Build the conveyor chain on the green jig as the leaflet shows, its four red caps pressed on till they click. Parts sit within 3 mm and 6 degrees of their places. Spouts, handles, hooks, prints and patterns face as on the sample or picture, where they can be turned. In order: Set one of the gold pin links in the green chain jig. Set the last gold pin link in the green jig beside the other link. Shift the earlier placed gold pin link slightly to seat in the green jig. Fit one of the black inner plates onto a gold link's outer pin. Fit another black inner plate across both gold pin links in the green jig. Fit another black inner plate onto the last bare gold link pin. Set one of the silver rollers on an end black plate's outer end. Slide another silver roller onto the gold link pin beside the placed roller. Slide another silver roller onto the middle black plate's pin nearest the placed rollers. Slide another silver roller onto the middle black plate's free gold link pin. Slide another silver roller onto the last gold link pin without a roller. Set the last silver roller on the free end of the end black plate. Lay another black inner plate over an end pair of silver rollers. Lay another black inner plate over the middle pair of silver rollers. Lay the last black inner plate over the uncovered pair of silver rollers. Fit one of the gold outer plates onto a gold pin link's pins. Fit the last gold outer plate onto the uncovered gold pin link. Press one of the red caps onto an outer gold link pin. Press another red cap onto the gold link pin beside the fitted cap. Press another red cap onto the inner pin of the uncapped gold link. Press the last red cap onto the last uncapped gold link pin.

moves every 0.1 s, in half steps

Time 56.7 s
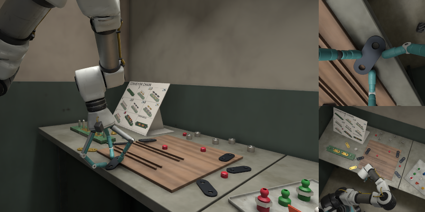C507 R462574425522597512407517534040t500474668i523514668m477514668e459447349

hold
Rt500505498i495497498m504497498
Ri496496498
Rm502497499
hold
R498494500
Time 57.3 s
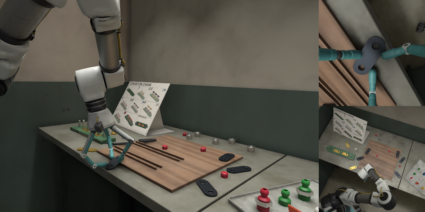C507 R462574425522597512407517534037t500474667i521514667m480513666e459447349

R498484500
R498474500
R498466498
R498468498
Ri498495498m500497500
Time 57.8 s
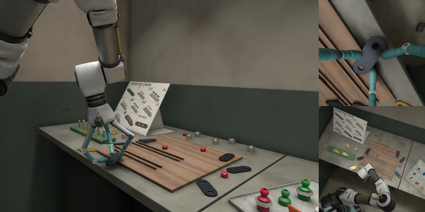C507 R462570425522597512407517534037t500474667i521514667m480513666e456445346

R496488500
hold
hold
hold
R491484511500496500500
R482470527498492500500e518520503
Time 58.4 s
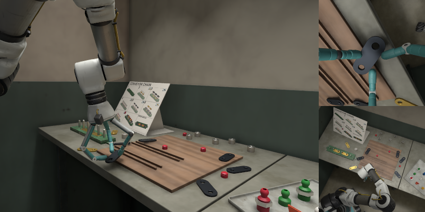C507 R462569426522597513407517533037t500474667i521514667m480513667e455444346

R464460560496484500500e546538527
R446458588494476500500e571544567
R434462610492470501500
R427466619492466501500
R423470621492464501500i498495498m499497500
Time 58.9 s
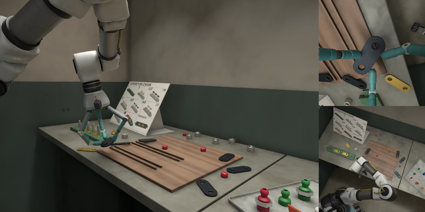C507 R454562441520597512404518519037t500473667i521514667m480513667e468452360

R421474621492464501500
R421478623494464504500e567586659
R423480619494466504500e557606658
R439484594496472504500
R455488565498482502500
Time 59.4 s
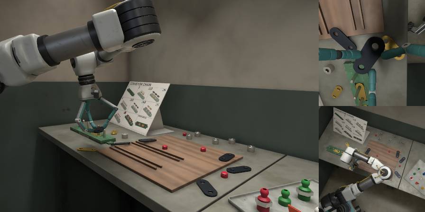C507 R437557467516598510402516492037t500473667i521513666m480513667e482470393

R469490544500488500500
R473490534502490500500e511574549
R475492534500490500500e505552546
R478494532500490500500e499520538
R478494532500492500500e492476533
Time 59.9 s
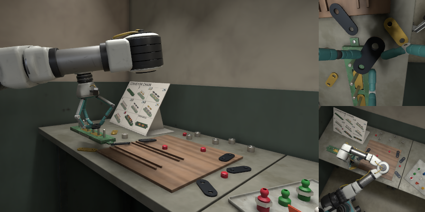C507 R433556475514598510403516484037t500473667i521513666m480513667e484483405

R471492542500488500500e477424540
R459490565498482502500e455386565
R444490586496474502500t500506497i499496499e439382592
R432490605496470504500
R423490617496466504500
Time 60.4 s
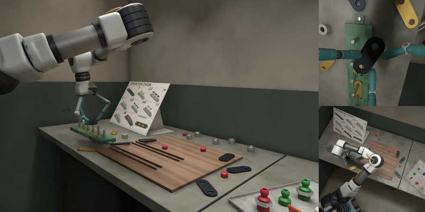C507 R424555489513599509406515470037t500473667i521513666m480513667e474460420

R421492623496464506500
R421494625498462506500
R421498625498462506500
R423500623500464504500e426504605
R425504621500464504500
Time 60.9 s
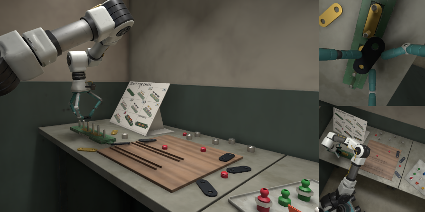C507 R408555515508599508416511447037t500473667i521513666m480513667e456451445

R432510613500466504500
R443516590500472504500
R459520563500480502500
R475516534
hold
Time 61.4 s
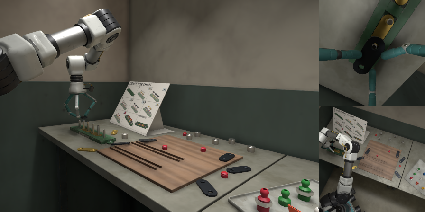C507 R398559532505600507427508432037t500473667i521513666m480513667e444455459

hold
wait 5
R498496496
hold
hold
hold
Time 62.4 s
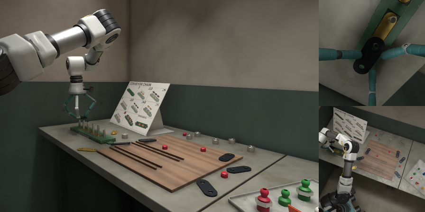C507 R397559533504600508427509432037t500473667i521513666m480513667e444455460

R496500498500502500500
R494506498
R494514498
R496520498
R498518496
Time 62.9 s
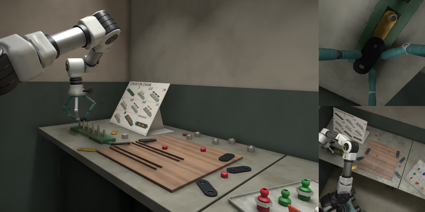C507 R397561533504600508427509432037t500473667i521513666m480513667e444456460

R498512496
R498506498
R498508498
R498520498
R498534498502500500500
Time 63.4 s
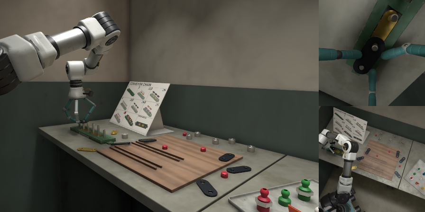C507 R397565533504600508427509432037t500473667i521513666m480513667e443457461

R498542498504500504500
R500540496508500507500e524534500
R500526496e522528498
Re514516497
hold
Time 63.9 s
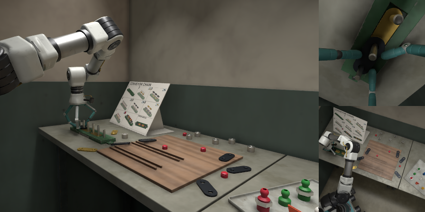C507 R397572533501599511427509433038t500473667i521513667m480513667e446461461

hold
hold
R498498498t500505498i499497500
Rt500502499i500499500m500499500
Rt500499500i501500500m499500500
Rt500498500i501501500m499501500
